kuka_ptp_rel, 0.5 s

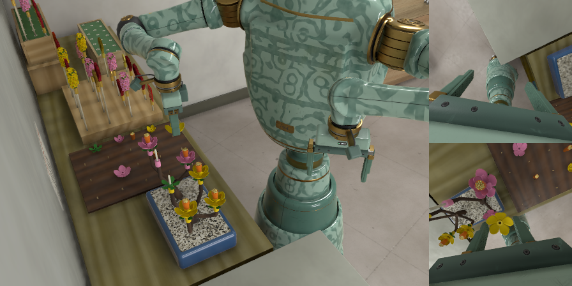R joints 74 54 -69 127 126 -124 153, 369 -221 262, 0 0 -100, -64 -77 0, 52. L joints 107 60 -108 143 -122 97 -103, 294 222 261, 0 1 -100, 41 -91 -1, 110. Torso joints 387. Base. Camera 1011 473 949, -59 -51 -63, -62 79 -6

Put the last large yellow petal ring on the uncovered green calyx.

R: PTP_REL {A1 8.82, A2 -19.28, A3 -1.87, A4 -21.06, A5 5.32, A6 -6.48, A7 -4.32}
R: GRIP(49.3)
L: PTP_REL {A1 -0.12, A2 -0.08, A3 -0.07, A4 -0.05, A5 -0.11, A6 -0.08, A7 0.08}
